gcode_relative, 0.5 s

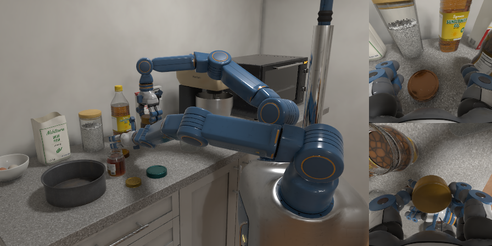R 527 -386 172, -3 3 -100, -72 70 4, 55, tips 0 -39 115, 15 38 117, -16 39 117. L 628 -361 79, 59 -74 -32, -79 -62 -1, 104, tips 0 64 116, 15 -62 117, -15 -62 117. Camera 366 884 551, 0 -95 -31, -100 0 -1

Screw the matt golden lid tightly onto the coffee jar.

T1 G91 G1 X39.6 Y-35.7 Z34.4 A0.0 B0.0 C10.1 S40.1
T2 G91 G1 X-99.3 Y-29.4 Z-10.5 A-6.3 B-4.4 C-7.8 S103.7
